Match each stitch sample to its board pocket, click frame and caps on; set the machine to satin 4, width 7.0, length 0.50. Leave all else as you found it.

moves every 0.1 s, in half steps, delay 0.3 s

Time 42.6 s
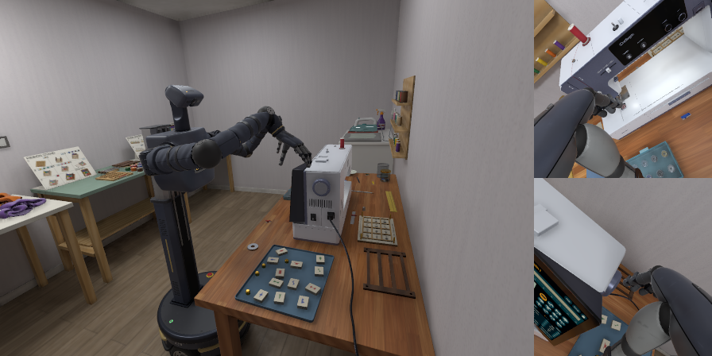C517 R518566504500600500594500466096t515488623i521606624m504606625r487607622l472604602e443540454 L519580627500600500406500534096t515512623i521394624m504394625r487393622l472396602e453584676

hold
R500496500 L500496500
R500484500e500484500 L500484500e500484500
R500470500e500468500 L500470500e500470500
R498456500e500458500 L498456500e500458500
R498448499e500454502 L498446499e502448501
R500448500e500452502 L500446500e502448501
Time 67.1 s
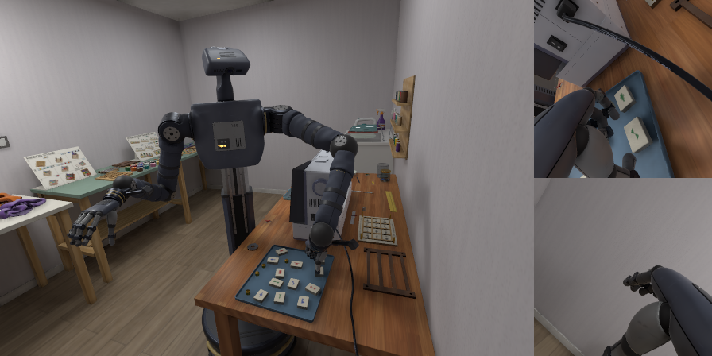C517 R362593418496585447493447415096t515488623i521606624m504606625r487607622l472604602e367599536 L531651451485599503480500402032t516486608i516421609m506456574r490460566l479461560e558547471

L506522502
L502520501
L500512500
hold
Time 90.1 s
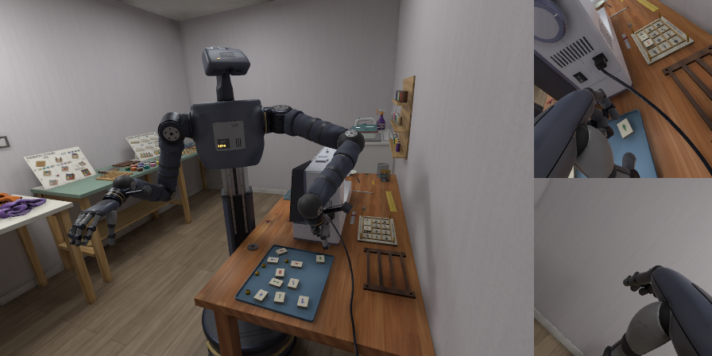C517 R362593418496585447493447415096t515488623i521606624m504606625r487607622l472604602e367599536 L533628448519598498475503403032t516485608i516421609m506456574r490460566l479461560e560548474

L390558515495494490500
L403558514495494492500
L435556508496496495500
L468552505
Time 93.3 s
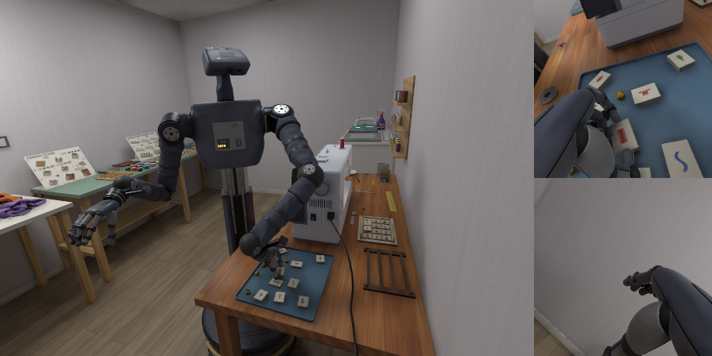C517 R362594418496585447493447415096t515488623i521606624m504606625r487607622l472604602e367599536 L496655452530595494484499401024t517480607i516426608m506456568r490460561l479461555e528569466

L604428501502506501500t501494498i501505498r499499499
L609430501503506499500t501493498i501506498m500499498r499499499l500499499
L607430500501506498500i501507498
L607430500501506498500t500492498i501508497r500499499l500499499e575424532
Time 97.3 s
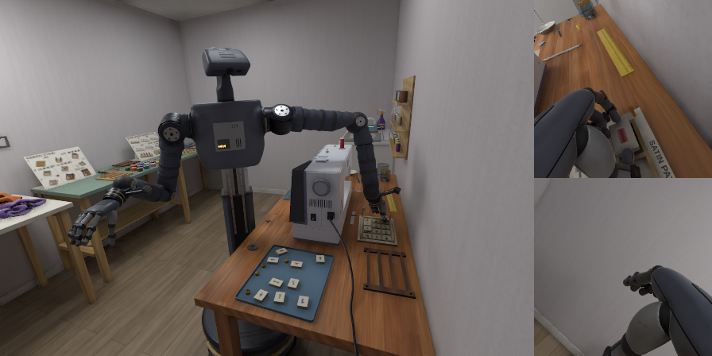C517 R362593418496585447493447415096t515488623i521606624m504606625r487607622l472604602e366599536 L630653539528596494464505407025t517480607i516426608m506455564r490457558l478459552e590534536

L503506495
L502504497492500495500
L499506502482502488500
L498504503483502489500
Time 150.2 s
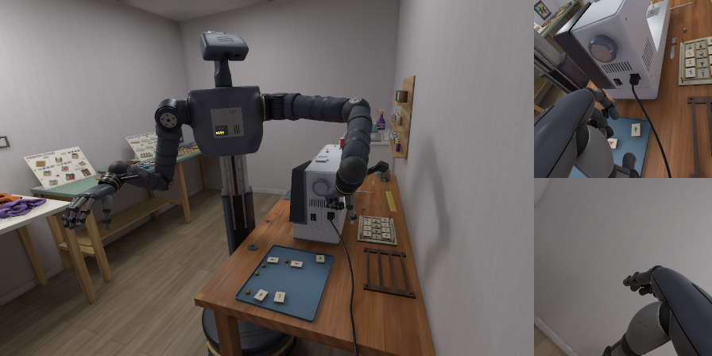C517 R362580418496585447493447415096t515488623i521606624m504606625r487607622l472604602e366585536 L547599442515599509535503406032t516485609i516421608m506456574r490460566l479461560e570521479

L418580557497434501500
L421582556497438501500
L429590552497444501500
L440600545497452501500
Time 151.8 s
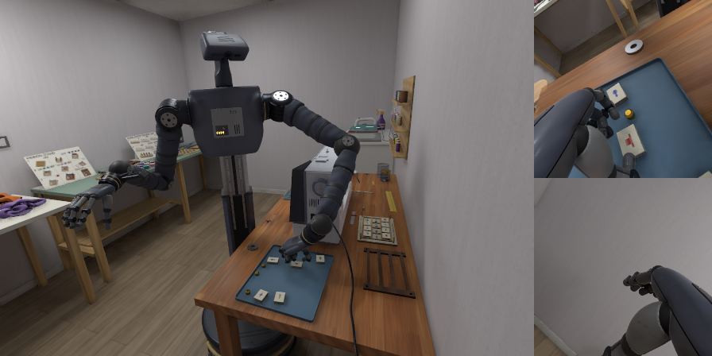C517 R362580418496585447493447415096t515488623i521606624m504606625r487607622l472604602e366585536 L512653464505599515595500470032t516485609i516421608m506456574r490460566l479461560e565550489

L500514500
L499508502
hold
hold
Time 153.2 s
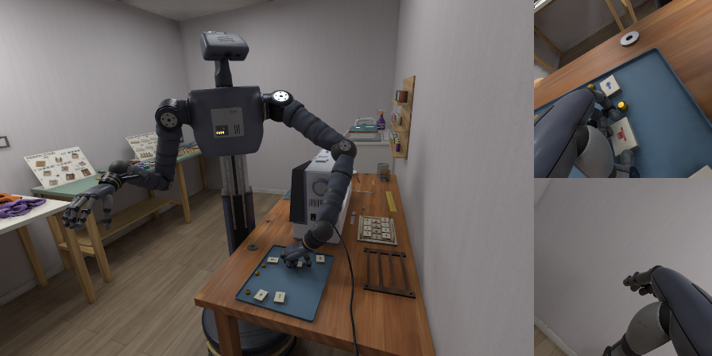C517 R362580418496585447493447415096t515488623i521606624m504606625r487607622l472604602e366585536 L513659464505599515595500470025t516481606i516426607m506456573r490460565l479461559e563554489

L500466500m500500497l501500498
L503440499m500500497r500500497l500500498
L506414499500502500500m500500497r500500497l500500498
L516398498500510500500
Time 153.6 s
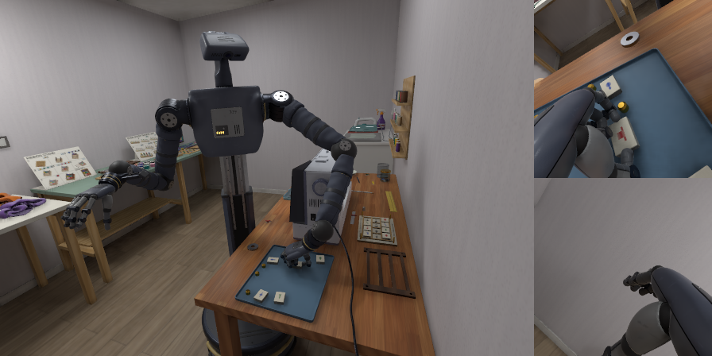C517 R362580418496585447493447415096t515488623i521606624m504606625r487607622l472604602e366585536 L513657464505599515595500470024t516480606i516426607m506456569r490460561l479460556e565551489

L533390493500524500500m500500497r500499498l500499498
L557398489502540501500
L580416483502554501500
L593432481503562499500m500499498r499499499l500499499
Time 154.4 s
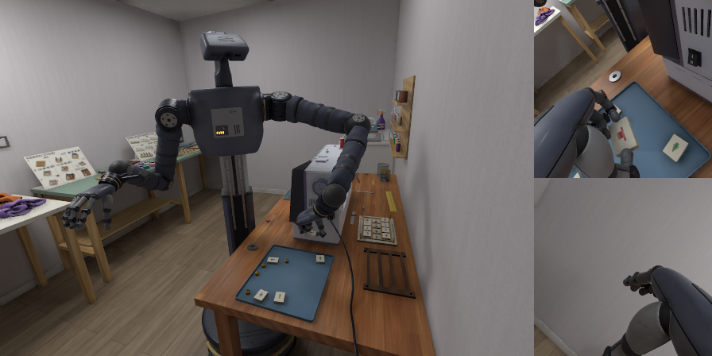C517 R362580418496585447493447415096t515488623i521606624m504606625r487607622l472604602e366585536 L530622461510599511577500436024t516480606i516426607m506456563r490459557l479459552e576531491

L603454488501568498500e509460504
L608464503501566498500
L615480522501564498500
L614500545501558498500
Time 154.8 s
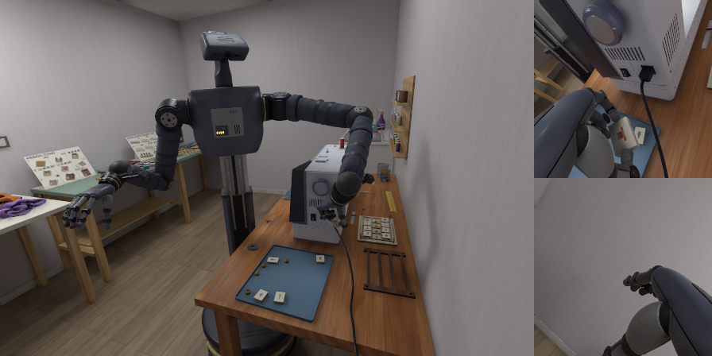C517 R362580418496585447493447415096t515488623i521606624m504606625r487607622l472604602e366585536 L554610456514599505533500405025t516480606i516426607m506455562r490458556l478458551e578522491

L605520563501548498500
L593536577501538498500
L583546585501530498500
L576552589500524500500
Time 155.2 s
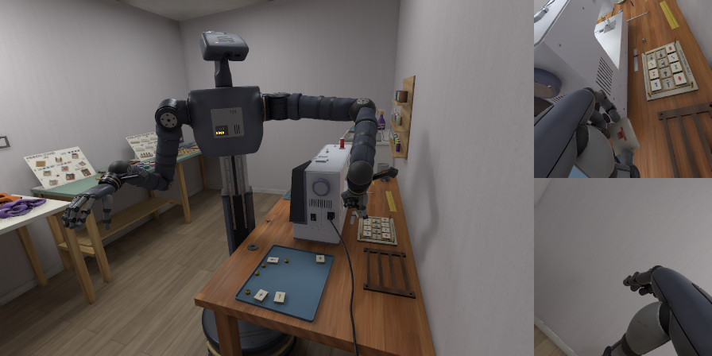C517 R362580418496585447493447415096t515488623i521606624m504606625r487607622l472604602e366585536 L574606461515599499494500400025t516480606i516426607m506455562r490458556l478458551e583518499

L568554594500518500500
L559556597500512500500
L553558598500508500500
L549560601
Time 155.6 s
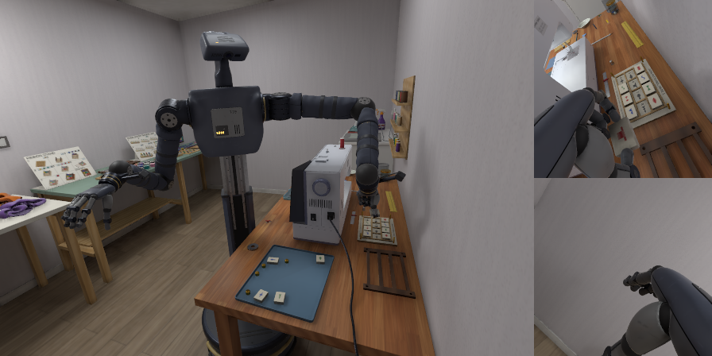C517 R362580418496585447493447415096t515488623i521606624m504606625r487607622l472604602e366585536 L594617480514599495469500405025t516480606i516426607m506455562r490458556l478458551e589519518

L544560602
L539560601
L541560603
L540560597
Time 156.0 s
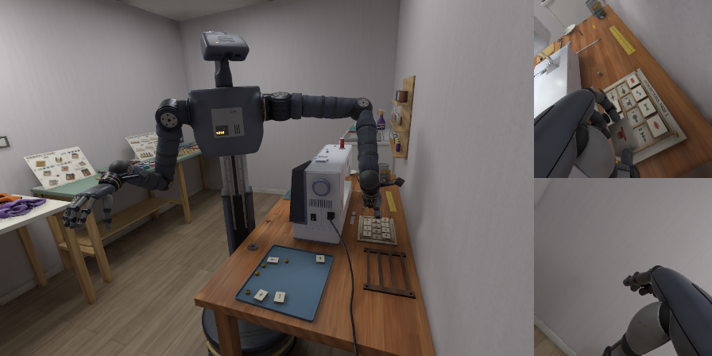C517 R362580418496585447493447415096t515488623i521606624m504606625r487607622l472604602e366585536 L605630502514599495464500407025t516480606i516426607m506455562r490458556l478458551e590520528

L536560588e496528507
L525558564
L514556538
L502544511
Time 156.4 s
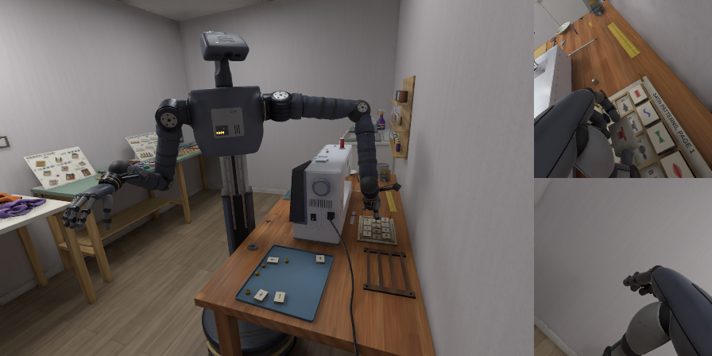C517 R362580418496585447493447415096t515488623i521606624m504606625r487607622l472604602e366585536 L614643523514599494464500407025t516480606i516426607m506455562r490458556l478458551e589524530

hold
L500504500
hold
hold
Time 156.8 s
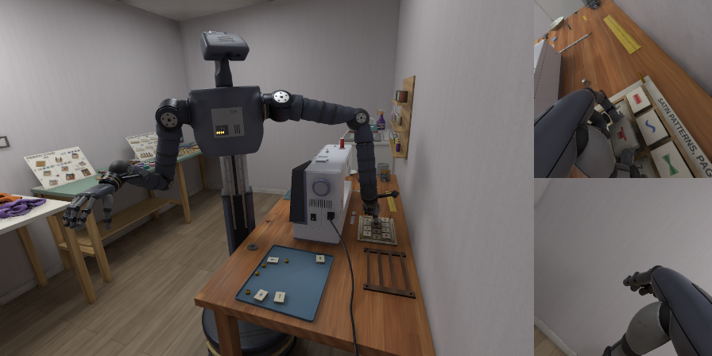C517 R362580418496585447493447415096t515488623i521606624m504606625r487607622l472604602e366585536 L616653530514599494465500407025t516480606i516426607m506455562r490458556l478458551e588531527

L499504502496502509500
L499508502491502518500
L502510501493502515500
L502512501
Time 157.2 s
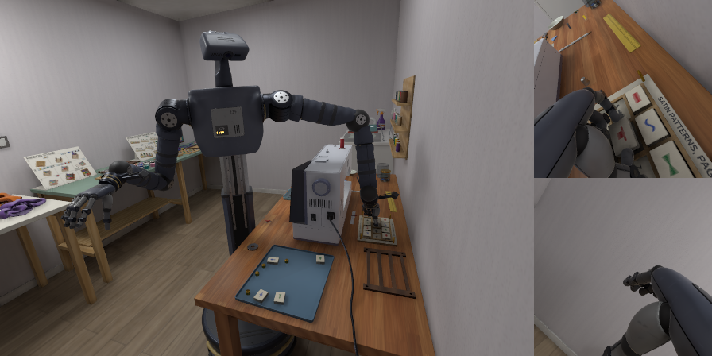C517 R362580418496585447493447415096t515488623i521606624m504606625r487607622l472604602e366585536 L616654530513599494464499407025t516480606i516426607m506455562r490458556l478458551e588530527

R500500500 L502510501
L506506502501500498500
L503504502504498486500
L499506502505498477500
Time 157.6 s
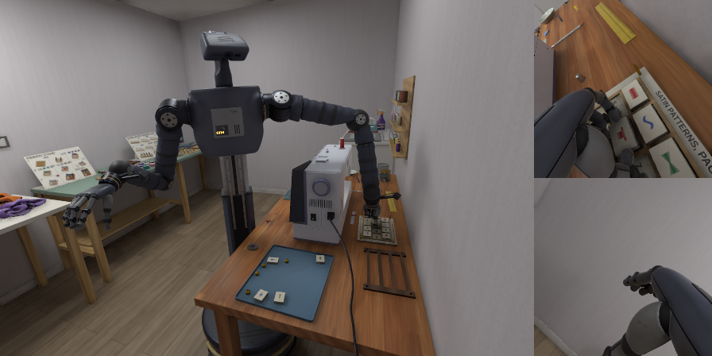C517 R362580418496585447493447415096t515488623i521606624m504606625r487607622l472604602e366585536 L616656530505599490463493407025t516480606i516426607m506455562r490458556l478458551e587531527

L497504501504500483500
hold
L499500502501500498500
hold
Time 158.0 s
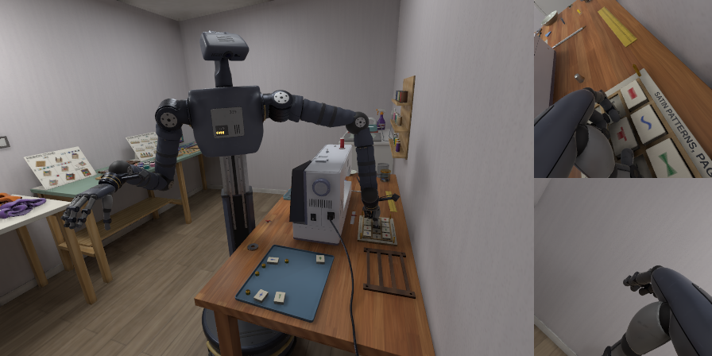C517 R362580418496585447493447415096t515488623i521606624m504606625r487607622l472604602e366585536 L617657530515599493464499407025t516480606i516426607m506455562r490458556l478458551e587534525

hold
Lt500494498i501505499r500499500
Lt500498500i500502500
Lt500501500i500499500r500501500
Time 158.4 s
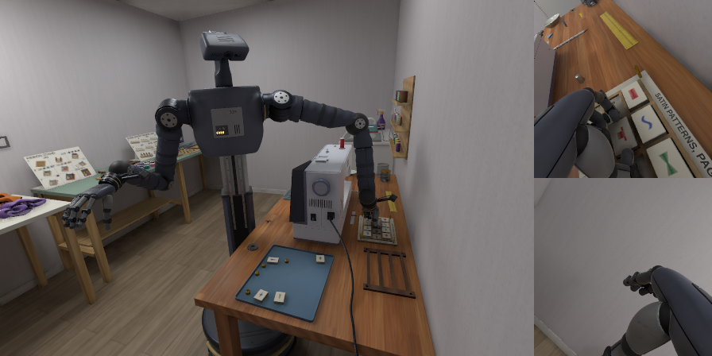C517 R362580418496585447493447415096t515488623i521606624m504606625r487607622l472604602e366585536 L617657530517598493464500407025t517480607i516426607m506455562r490457556l478458551e586534525

Lt498502501i499498500r500501500
Lt499504502i500497500
Li499497501
hold
L499502497t500502501
Lt500502501
hold
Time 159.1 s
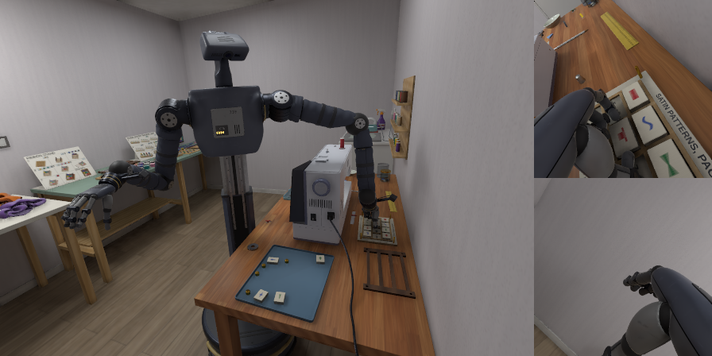C517 R362580418496585447493447415096t515488623i521606624m504606625r487607622l472604602e366585536 L617657530517598493464500407030t516484608i516422608m506455562r490458556l478458551e587534525

L501498498t500503502
L501480498502500501500
L499456494
L493432481501500503500t500500499i500499500m500501504r500500503l500501501
L485416464502500504500m500501506r500501504l501503503
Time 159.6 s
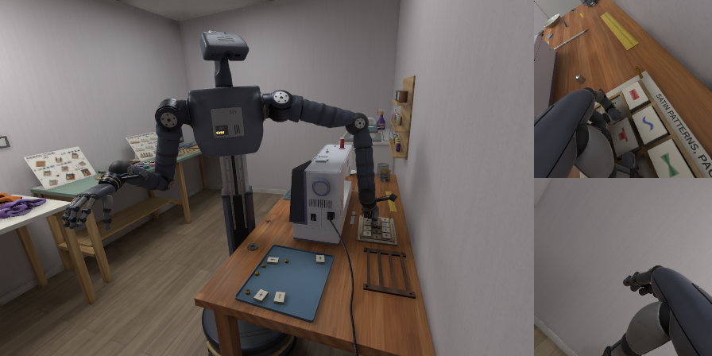C517 R362580418496585447493447415096t515488623i521606624m504606625r487607622l472604602e366585536 L617656530516598493464500407032t516485609i516422608m506455562r490458556l478458551e587532526

L475412439i500499501m500500507r500501507l500502505
L469416418m500500506
L466418409m500500505r500500504l500500503
L465420406m500501504
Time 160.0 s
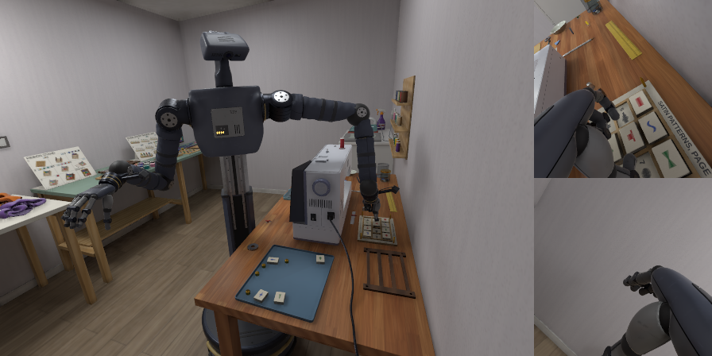C517 R362580418496585447493447415096t515488623i521606624m504606625r487607622l472604602e366585536 L615644526515599494464500407032t516486609i516421608m506456566r490459559l478460553e589523532

L464420408r500500502l501500502
L461420409
L458424406500498500500l500500502
L455428404500494500500
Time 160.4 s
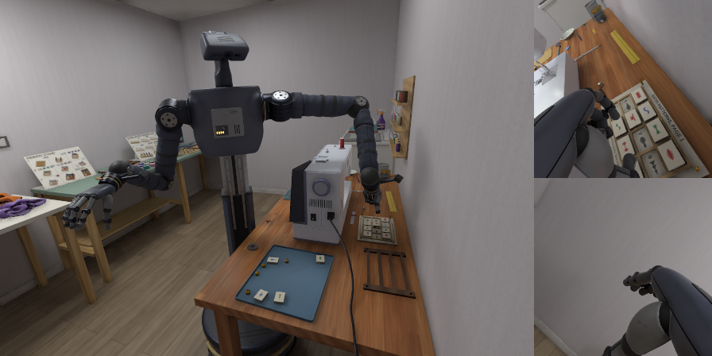C517 R362580418496585447493447415096t515488623i521606624m504606625r487607622l472604602e366585536 L608624506515599495464500407032t516486609i516421609m506457573r490459564l478461557e590517535

L450434401500492500500l500500501
L445440400498490499500e494502427
L441446400499488497500e489502417
L436448399501486498500
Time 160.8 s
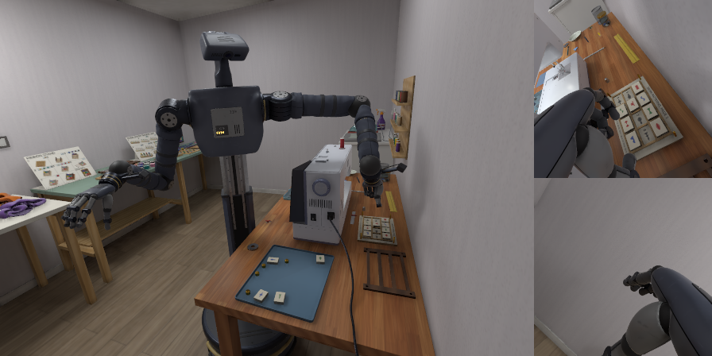C517 R362580418496585447493447415096t515488623i521606624m504606625r487607622l472604602e366585536 L599608486515599495466500406032t516486609i516421609m506457574r490459566l478461559e590518528

L431458401500484500500
L428462401498482499500
L420472406501478498500e459500397
L412482412501474498500e449482391
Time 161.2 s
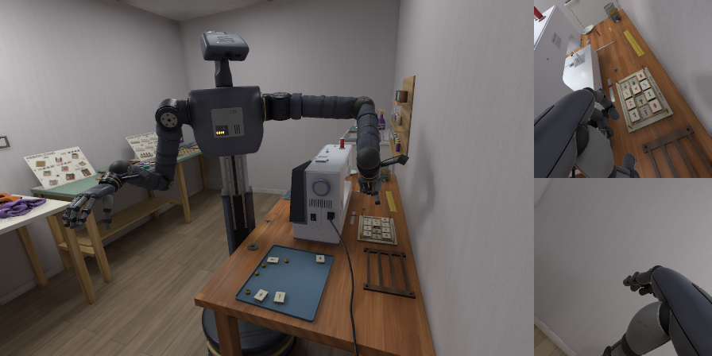C517 R362580418496585447493447415096t515488623i521606624m504606625r487607622l472604602e366585536 L586596465516599496475501403032t516486609i516421609m506457574r490459566l479461560e586519509

L400496426499466497500e444478399
L392512447499458494500e445498419
L389536476500452496500e452524441
L392556502499450497500e464538463
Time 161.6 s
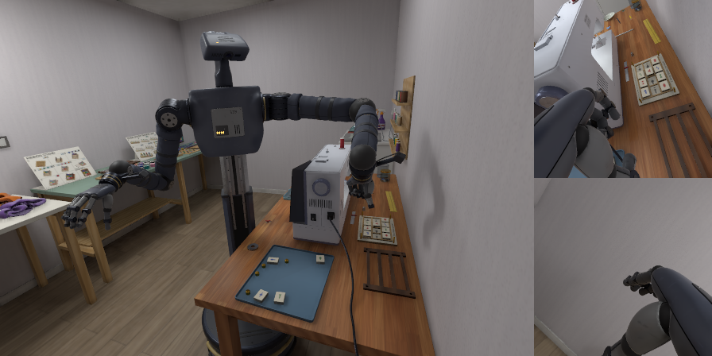C517 R362580418495585447493447415096t515488623i521606624m504606625r487607622l472604602e366585536 L569591446518598499493501400032t516486609i516421609m506457574r490459566l479461560e576517487

L400566526499450497500
L406572542499452497500
L411576550501452498500
L413578551501452498500
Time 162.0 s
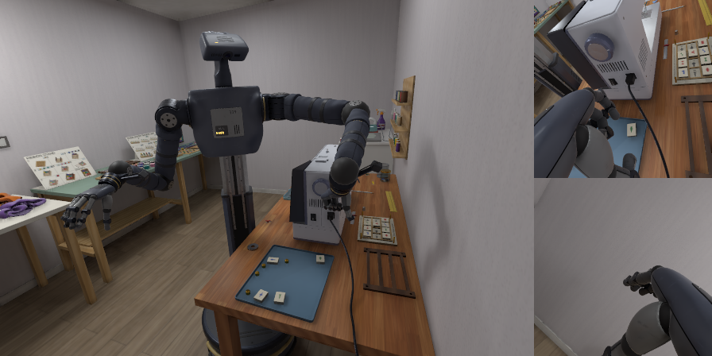C517 R362580418496585447493447415096t515488623i521606624m504606625r487607622l472604602e366585536 L545599442521598506528500404032t516486609i516421609m506457574r490459566l479461560e568523477

L414578552501452498500
L414578552501452498500
L414578552501452498500
L414578552503452499500
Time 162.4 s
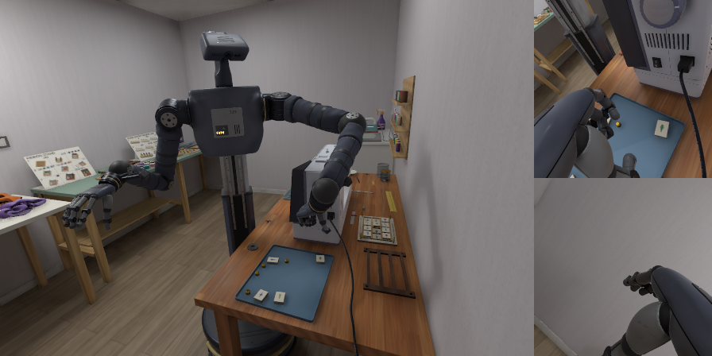C517 R362580418496585447493447415096t515488623i521606624m504606625r487607622l472604602e366585536 L526615452520597515559500419032t516486609i516421609m506457574r490459566l479461560e566533478

L416578553503452499500
L417576551503452499500
L421574549503454499500
L431572544500460500500
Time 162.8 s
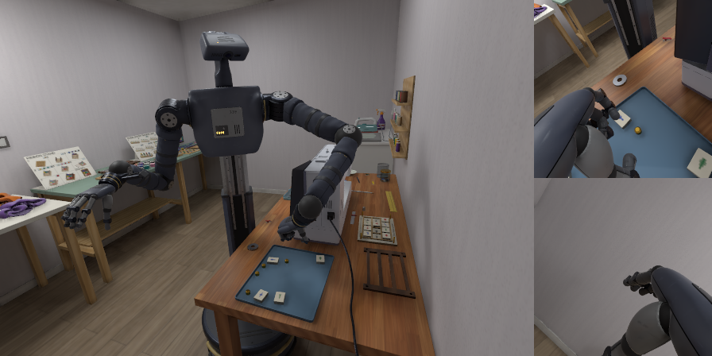C517 R362580418496585447493447415096t515488623i521606624m504606625r487607622l472604602e366585536 L507632462516596524584500445032t516486609i516421609m506457574r490459566l479461560e563544481

L454566530500474500500
L479556515499486502500
L494534506
hold
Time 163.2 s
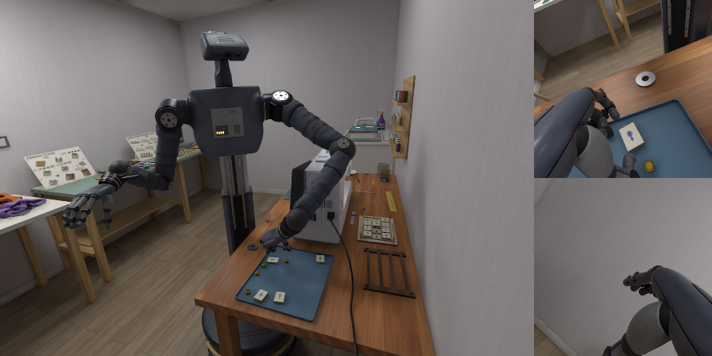C517 R362580418496585447493447415096t515488623i521606624m504606625r487607622l472604602e366585536 L491647472509595530596500473032t516486609i516421609m506457574r490459566l479461560e558555484

hold
hold
L501514498
L503528499498500499500
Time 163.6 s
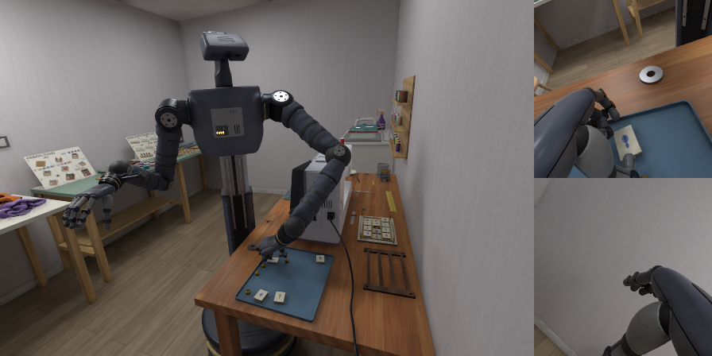C517 R362580418496585447493447415096t515488623i521606624m504606625r487607622l472604602e366585536 L490653473507595530597501477032t516486609i516421609m506457574r490459566l479461560e557557485

L503530499
L501522498
L500510500
L501506503
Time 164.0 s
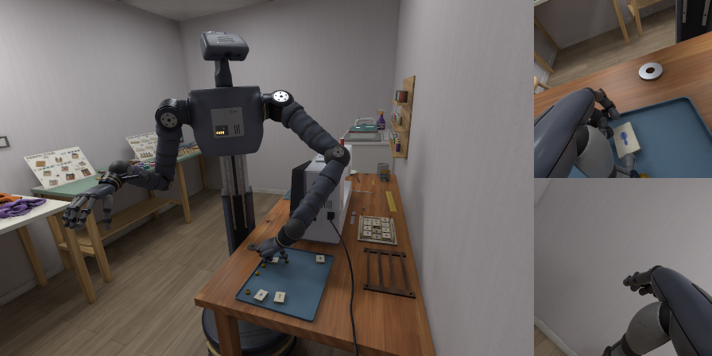C517 R362580418496585447493447415096t515488623i521606624m504606625r487607622l472604602e366585536 L490657473507595530597500476032t516486609i516421609m506457574r490459566l479461560e555560486

hold
hold
hold
Lt500496498i500504498
